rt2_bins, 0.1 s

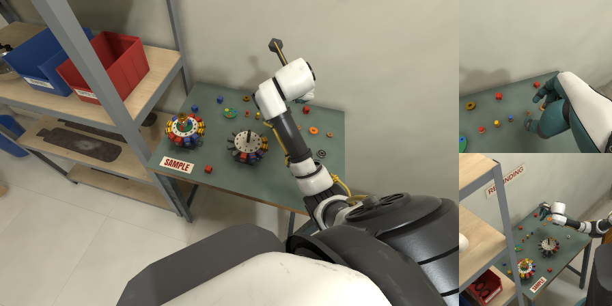R 467 -419 995, 45 5 -89, 10 -99 -1, 18, tips 15 24 125, 15 70 125, 6 44 74, -10 40 66, -22 39 60. Base. Head -25 55. Camera 68 -34 1454, 50 -24 -84, -42 -91 1

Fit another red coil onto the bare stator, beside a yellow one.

0 134 107 125 127 126 112 208 128 128 128 128 128 128 128 128 128 128 128 128 128 128 128 128 128 128 128 128
